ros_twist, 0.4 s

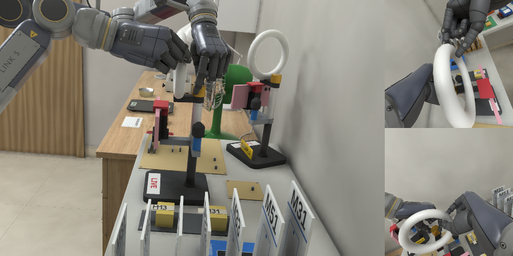R 581 28 331, 46 73 -50, 89 -41 22, 8, tips 15 31 124, 15 62 126, 7 45 63, -10 43 56, -22 42 51. L 613 102 262, -6 -3 -100, -56 83 0, 5, tips 2 -33 124, 27 -62 126, 6 -45 69, -10 -42 61, -22 -41 55. Camera 733 -658 453, -15 92 -35, 98 20 9

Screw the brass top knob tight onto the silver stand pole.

right_twist: {linear: {x: 0.000, y: 0.000, z: 0.000}, angular: {x: 0.00, y: 0.00, z: 0.00}}
right_gripper: {position: 0.000}
right_thumb: {thumb_x: 0.000, thumb_y: 0.000, thumb_z: 0.000}
right_index: {index_x: 0.000, index_y: 0.000, index_z: 0.000}
right_middle: {middle_x: 0.000, middle_y: 0.000, middle_z: 0.000}
right_ring: {ring_x: 0.000, ring_y: 0.000, ring_z: 0.000}
right_little: {little_x: 0.000, little_y: 0.000, little_z: 0.000}
left_twist: {linear: {x: 0.000, y: 0.000, z: -0.001}, angular: {x: 0.00, y: 0.00, z: 0.00}}
left_gripper: {position: 0.008}
left_thumb: {thumb_x: -0.030, thumb_y: 0.053, thumb_z: 0.010}
left_index: {index_x: 0.024, index_y: -0.049, index_z: 0.015}
left_middle: {middle_x: 0.000, middle_y: 0.000, middle_z: 0.000}
left_ring: {ring_x: 0.000, ring_y: 0.000, ring_z: 0.000}
left_little: {little_x: 0.000, little_y: 0.000, little_z: 0.000}
